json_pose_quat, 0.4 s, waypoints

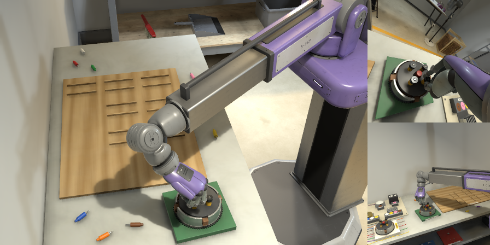R 668 286 945, 0 -1 -100, -72 70 0, 0, tips 13 41 120, 25 62 123, 4 49 119, -8 28 65, -17 31 56. Base. Camera 997 916 1847, -32 -67 -67, -90 43 0
{"arm": {"position": [0.668, 0.286, 0.945], "rotation": [0.003, 0.389, -0.921, 0.002], "gripper": 0.000, "thumb": [0.013, 0.041, 0.120], "index": [0.025, 0.062, 0.123], "middle": [0.004, 0.049, 0.119], "ring": [-0.008, 0.028, 0.065], "little": [-0.017, 0.031, 0.056]}, "base": [0.000, 0.000, 0.000]}

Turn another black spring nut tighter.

{"arm": {"position": [0.667, 0.287, 0.945], "rotation": [0.003, 0.291, -0.957, -0.001], "thumb": [0.022, 0.078, 0.095], "index": [0.019, 0.035, 0.112], "middle": [0.005, 0.040, 0.115], "ring": [-0.008, 0.028, 0.063], "little": [-0.016, 0.031, 0.057]}}
